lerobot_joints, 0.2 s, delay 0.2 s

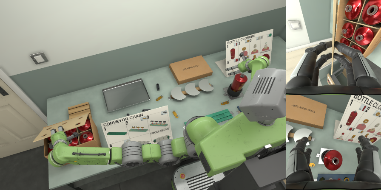R joints 25 -31 94 65 42 -106 88, 553 -374 267, 64 -14 -75, 13 -95 29, 126, tips 18 -74 147, 18 74 147, -18 74 147, -18 -74 147. L joints 78 48 42 22 78 -101 -30, 400 827 349, 79 21 -58, -58 -7 -81, 0, tips 19 7 146, 18 -7 146, -18 -8 146, -18 6 146. Torso joints 680. Base. Camera -169 476 1297, 56 -13 -82, -30 -95 -6
{"right_j1.pos": 24.9, "right_j2.pos": -31.3, "right_j3.pos": 94.0, "right_j4.pos": 65.2, "right_j5.pos": 41.8, "right_j6.pos": -105.7, "right_j7.pos": 87.7, "right_grip.pos": 100, "right_thumb_x.pos": 18.4, "right_thumb_y.pos": -73.8, "right_thumb_z.pos": 146.7, "right_index_x.pos": 18.4, "right_index_y.pos": 73.7, "right_index_z.pos": 146.7, "right_middle_x.pos": -18.4, "right_middle_y.pos": 73.7, "right_middle_z.pos": 146.7, "right_ring_x.pos": -18.4, "right_ring_y.pos": -73.7, "right_ring_z.pos": 146.7, "left_j1.pos": 78.1, "left_j2.pos": 48.3, "left_j3.pos": 42.5, "left_j4.pos": 22.0, "left_j5.pos": 78.2, "left_j6.pos": -100.8, "left_j7.pos": -29.7, "left_grip.pos": 0, "left_thumb_x.pos": 18.7, "left_thumb_y.pos": 7.0, "left_thumb_z.pos": 146.0, "left_index_x.pos": 18.4, "left_index_y.pos": -7.1, "left_index_z.pos": 145.5, "left_middle_x.pos": -18.4, "left_middle_y.pos": -8.2, "left_middle_z.pos": 145.7, "left_ring_x.pos": -18.4, "left_ring_y.pos": 5.8, "left_ring_z.pos": 146.2, "t1.pos": 679.5, "forward.pos": 0.0, "left.pos": 0.0, "turn_left.pos": 0.0}

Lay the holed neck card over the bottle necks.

{"right_j1.pos": 24.8, "right_j2.pos": -31.3, "right_j3.pos": 94.1, "right_j4.pos": 65.2, "right_j5.pos": 41.8, "right_j6.pos": -105.8, "right_j7.pos": 87.7, "right_grip.pos": 100, "right_thumb_x.pos": 18.4, "right_thumb_y.pos": -73.8, "right_thumb_z.pos": 146.7, "right_index_x.pos": 18.4, "right_index_y.pos": 73.6, "right_index_z.pos": 146.7, "right_middle_x.pos": -18.4, "right_middle_y.pos": 73.6, "right_middle_z.pos": 146.7, "right_ring_x.pos": -18.4, "right_ring_y.pos": -73.6, "right_ring_z.pos": 146.7, "left_j1.pos": 78.3, "left_j2.pos": 46.4, "left_j3.pos": 42.2, "left_j4.pos": 22.9, "left_j5.pos": 79.0, "left_j6.pos": -99.0, "left_j7.pos": -30.9, "left_grip.pos": 0, "left_thumb_x.pos": 17.8, "left_thumb_y.pos": -12.0, "left_thumb_z.pos": 135.0, "left_index_x.pos": 18.4, "left_index_y.pos": 12.9, "left_index_z.pos": 136.5, "left_middle_x.pos": -18.4, "left_middle_y.pos": 16.7, "left_middle_z.pos": 132.0, "left_ring_x.pos": -18.4, "left_ring_y.pos": -19.2, "left_ring_z.pos": 131.2, "t1.pos": 679.5, "forward.pos": 0.0, "left.pos": -0.1, "turn_left.pos": 0.0}
